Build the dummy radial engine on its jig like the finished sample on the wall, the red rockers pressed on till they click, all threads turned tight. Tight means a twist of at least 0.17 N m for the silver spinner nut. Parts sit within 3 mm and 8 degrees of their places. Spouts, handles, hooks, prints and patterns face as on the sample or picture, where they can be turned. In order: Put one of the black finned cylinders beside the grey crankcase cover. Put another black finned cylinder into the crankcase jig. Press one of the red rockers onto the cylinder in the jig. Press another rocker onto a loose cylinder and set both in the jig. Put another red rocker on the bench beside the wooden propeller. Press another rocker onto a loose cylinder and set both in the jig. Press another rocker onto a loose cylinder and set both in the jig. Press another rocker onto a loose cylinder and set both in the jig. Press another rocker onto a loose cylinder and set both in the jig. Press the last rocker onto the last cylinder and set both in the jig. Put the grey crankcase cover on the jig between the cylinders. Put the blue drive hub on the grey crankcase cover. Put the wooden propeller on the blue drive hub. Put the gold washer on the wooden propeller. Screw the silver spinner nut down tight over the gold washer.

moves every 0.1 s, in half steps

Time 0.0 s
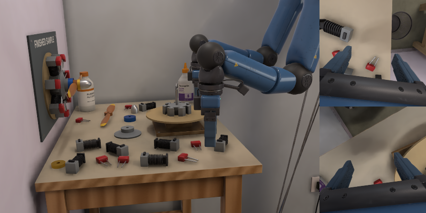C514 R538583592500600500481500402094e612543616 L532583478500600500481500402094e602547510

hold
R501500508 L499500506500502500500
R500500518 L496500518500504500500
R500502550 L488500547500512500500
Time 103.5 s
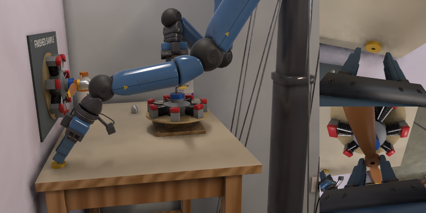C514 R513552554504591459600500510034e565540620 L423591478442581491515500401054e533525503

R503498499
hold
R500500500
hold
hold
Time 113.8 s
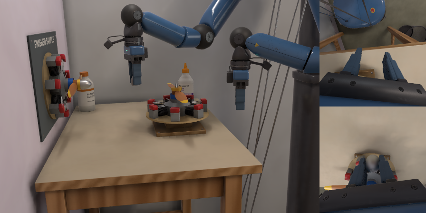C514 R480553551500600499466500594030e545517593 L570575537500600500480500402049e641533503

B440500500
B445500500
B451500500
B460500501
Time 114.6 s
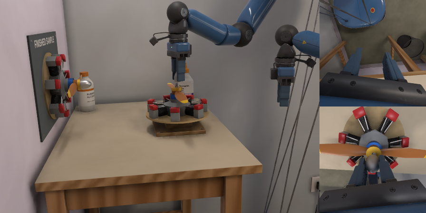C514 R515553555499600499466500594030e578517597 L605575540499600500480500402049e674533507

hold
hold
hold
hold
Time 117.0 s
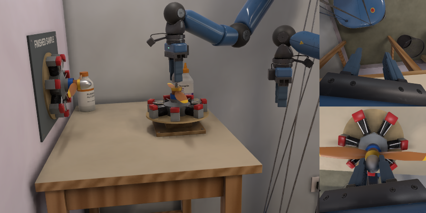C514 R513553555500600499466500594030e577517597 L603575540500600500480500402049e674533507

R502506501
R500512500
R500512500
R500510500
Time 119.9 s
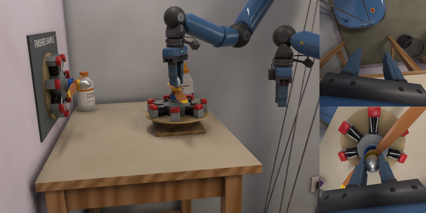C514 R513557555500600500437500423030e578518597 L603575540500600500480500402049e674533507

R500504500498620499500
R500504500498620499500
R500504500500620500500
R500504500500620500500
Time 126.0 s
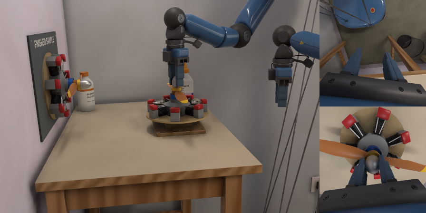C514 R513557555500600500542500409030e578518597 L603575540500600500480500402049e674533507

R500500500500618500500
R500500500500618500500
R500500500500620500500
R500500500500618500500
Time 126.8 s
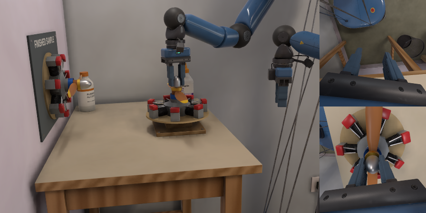C514 R513558555500600500402500480030e578518597 L603575540500600500480500402049e674533507

R500500500500618500500
R502500501500618500500
R502500501500610500512
R502500501500570500500
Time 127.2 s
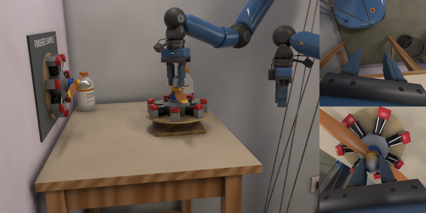C514 R513558555500600500422500562030e578518597 L603575540500600500480500402049e674533507

hold
hold
hold
hold
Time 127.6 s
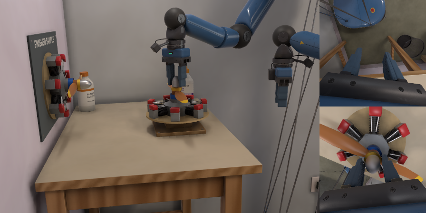C514 R513558555500600500428500570042e578518597 L603575540500600500480500402049e674533507

hold
hold
R498498499500450500500
R499498502500400500500
R499500502500384500500
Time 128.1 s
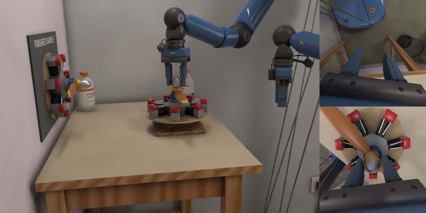C514 R513558555500600500404500529042e578518597 L603575540500600500480500402049e674533507

R500500500500384500500
R498500499500382500500
R500500500500382500500
R500500500500382500500
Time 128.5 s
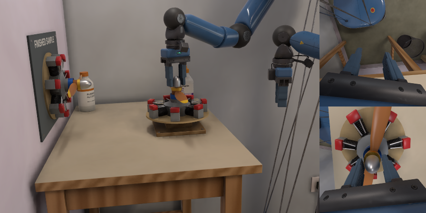C514 R513558555500600500412500453042e578518597 L603575540500600500480500402049e674533507

R500500500500382500500
R500500500500382500500
R500500500500382500500
R500498500500382500500
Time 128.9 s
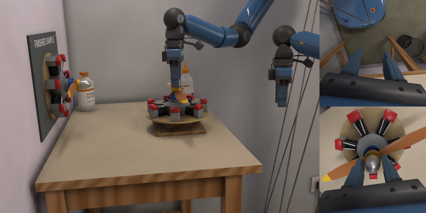C514 R513558555500600500493500400042e578518597 L603575540500600500480500402049e674533507

R500498500500382500500
R501500498500382500500
R501500498500382500500
R500500500500382500500
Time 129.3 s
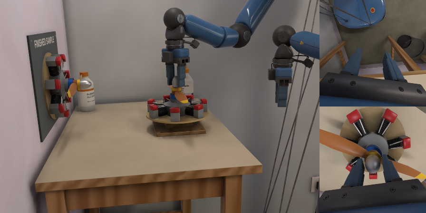C514 R513558555500600500566500425042e578518597 L603575540500600500480500402049e674533507

R500500500500382500500
R500500500500382500500
R500498500499382502500
R502498501499382502500
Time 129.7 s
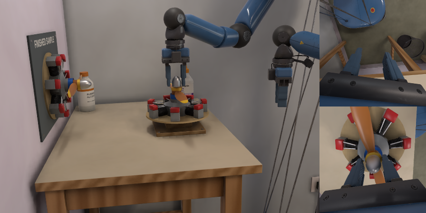C514 R512558555500600500600500505042e578518597 L603575540500600500480500402049e674533507

R502500501502382501500
R500500500502382501500
R500500500500382500500
R500500500500382500500
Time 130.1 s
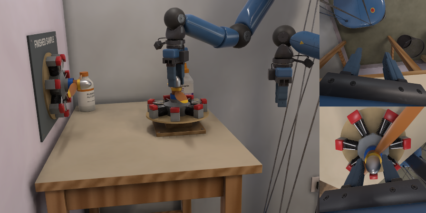C514 R513558555500600500559500581042e578518597 L603575540500600500480500402049e674533507

R500500500500382500500
R500500500500382500500
R500500500500390500460
R500498500500432500460
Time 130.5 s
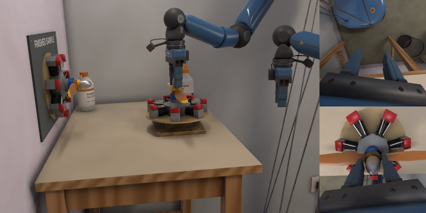C514 R513558555500600500469500595042e578518597 L603575540500600500480500402049e674533507

R502498501500476500460
R502500501500496500460
hold
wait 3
R502500501500550500500
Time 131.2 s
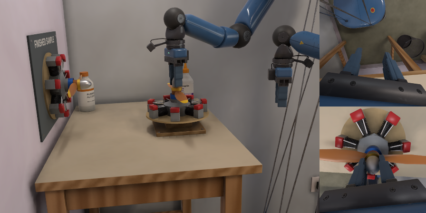C514 R513558555500600500465500594030e578518597 L603575540500600500480500402049e674533507

R501500503500600500500
R501500503500618500500
R502500501500618500500
R502500501500618500500
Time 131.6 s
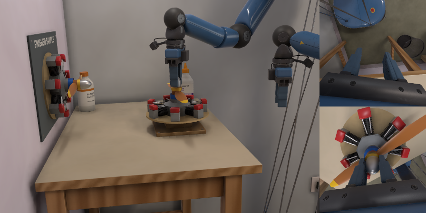C514 R513558555500600500545500589030e578518597 L603575540500600500480500402049e674533507

R502500501500618500500
R502500501500618500500
R502500501500618500500
R502500501500618500500
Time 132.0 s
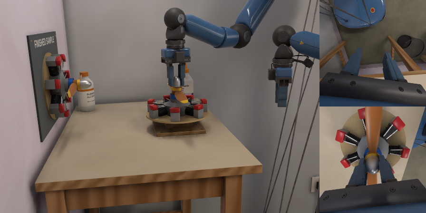C514 R513558555500600500598500521030e578518597 L603575540500600500480500402049e674533507

R503500499500618500500
R503500499500618500500
R503500499500618500500
R503500499500618500500
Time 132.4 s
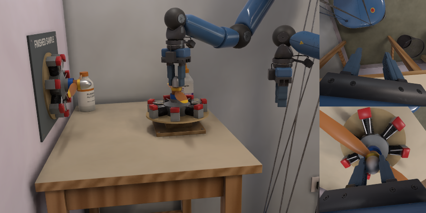C514 R513558555500600500577500436030e578518597 L603575540500600500480500402049e674533507

R503500499500618500500
R501500498500618500500
R501500498500618500500
R501500498500618500500
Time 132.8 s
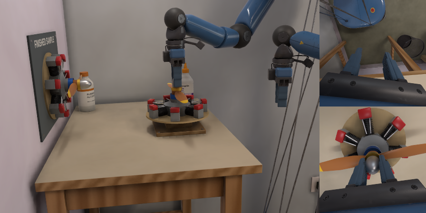C514 R513558555500600500510500400030e578518597 L603575540500600500480500402049e674533507

R501500498500618500500
R500500500500618500500
R500500500500618500500
R500500500500620500500
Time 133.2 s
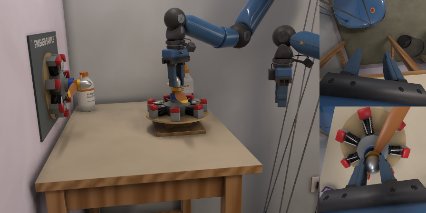C514 R513558555500600500421500439030e578518597 L603575540500600500480500402049e674533507

R500500500500618500500
R500500500500618500500
R500500500500618500500
R500500500500618500500
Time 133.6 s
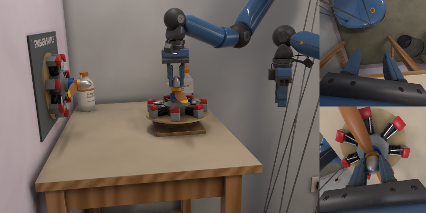C514 R513558555500600500401500513030e578518597 L603575540500600500480500402049e674533507

R499500502500610500512
R500500500500568500500
R500500500500524500500
hold
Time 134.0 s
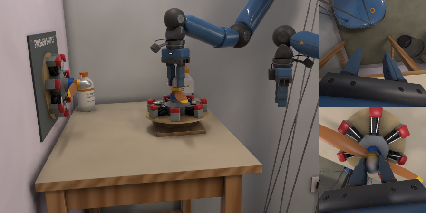C514 R513558555500600500429500570036e578518597 L603575540500600500480500402049e674533507

hold
hold
hold
hold
R502498501500450500500
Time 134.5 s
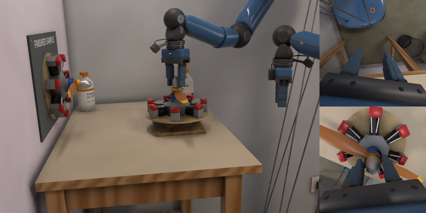C514 R513558555500600500425500566042e578518597 L603575540500600500480500402049e674533507

R502500501500400500500
R502500501500384500500
R500500500502384501500
R500500500500382500500
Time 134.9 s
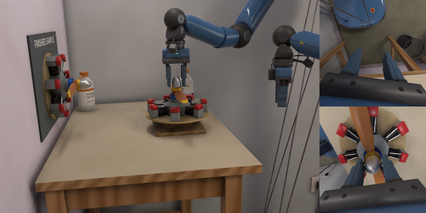C514 R513558555500600500401500485042e578518597 L603575540500600500480500402049e674533507

R502498501500382500500
R502498501500382500500
R502500501500382500500
R500500500500382500500
